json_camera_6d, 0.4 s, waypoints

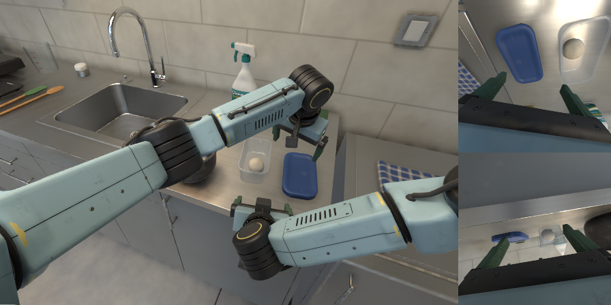R 85 133 583, 18 -13 98, -98 -13 16, 110. L 182 -17 629, 11 53 84, -78 -48 41, 110. Camera 517, 0 -75 -66
{"right": {"position": [0.085, 0.133, 0.583], "rotation": [-0.110, 0.982, 0.153, -0.978, -0.134, 0.159], "gripper": 0.110}, "left": {"position": [0.182, -0.017, 0.629], "rotation": [-0.617, 0.701, -0.359, -0.779, -0.477, 0.408], "gripper": 0.110}}

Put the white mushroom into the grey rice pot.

{"right": {"position": [0.085, 0.133, 0.582], "rotation": [-0.110, 0.982, 0.153, -0.978, -0.134, 0.159], "gripper": 0.110}, "left": {"position": [0.133, -0.027, 0.638], "rotation": [-0.936, 0.327, -0.128, -0.333, -0.710, 0.621], "gripper": 0.066}}
